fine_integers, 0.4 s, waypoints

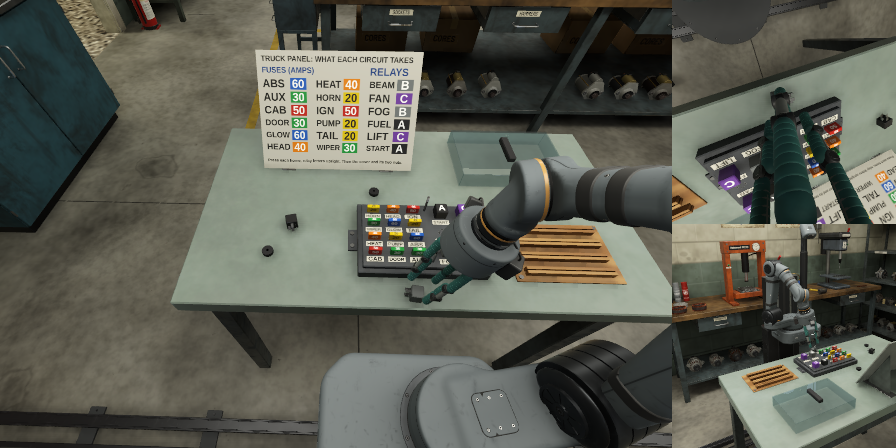R 296 -1 69, 3 25 -97, -50 84 20, 45. Base. Head 2 54. Camera 13 171 647, 59 2 -81, 3 -100 0
29580,-93,6904,-7851,29216,3600,4542,0,0,0,303,9366

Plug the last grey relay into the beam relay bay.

29599,-2078,5915,778,30741,4791,4546,-1,-11,0,281,9365
